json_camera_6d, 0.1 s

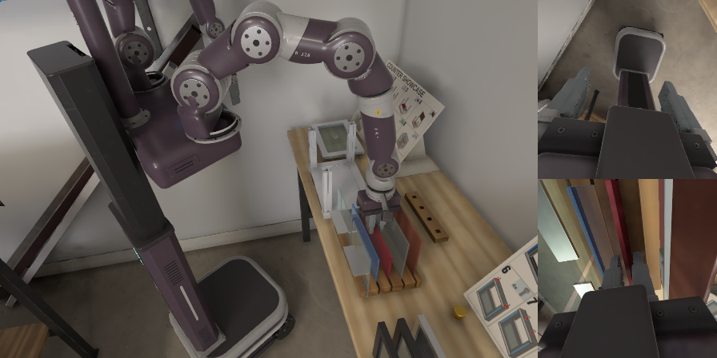R 286 128 901, 11 76 64, 99 -17 3, 17. L -142 -282 1134, 11 76 64, 63 44 -64, 94. Base. Camera 813, -12 -76 -64
{"right": {"position": [0.286, 0.128, 0.901], "rotation": [-0.128, -0.624, 0.771, 0.985, -0.168, 0.028], "gripper": 0.017}, "left": {"position": [-0.142, -0.282, 1.134], "rotation": [0.765, -0.476, 0.433, 0.633, 0.438, -0.638], "gripper": 0.094}, "base": [0.000, 0.000, 0.000]}

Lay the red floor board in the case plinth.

{"right": {"position": [0.286, 0.130, 0.902], "rotation": [-0.128, -0.623, 0.772, 0.985, -0.171, 0.025], "gripper": 0.017}, "left": {"position": [-0.142, -0.282, 1.134], "rotation": [0.765, -0.477, 0.433, 0.633, 0.437, -0.638], "gripper": 0.094}, "base": [0.000, 0.000, 0.000]}
